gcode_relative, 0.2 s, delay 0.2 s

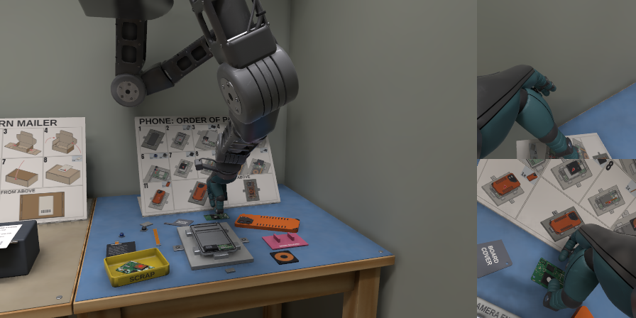R 216 160 17, 0 0 -100, 1 100 0, 20, tips 17 22 106, 17 72 107, 7 44 74, -10 40 66. L 402 220 328, 0 0 -100, -100 0 0, 96, tips 15 12 123, 21 -106 124, 4 -106 125, -13 -107 122. Base. Camera -23 -805 368, 30 93 -20, 95 -30 1

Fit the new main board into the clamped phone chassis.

T1 G91 G1 X0.4 Y-0.2 Z-8.0 A0.0 B0.0 C0.5 S20.3
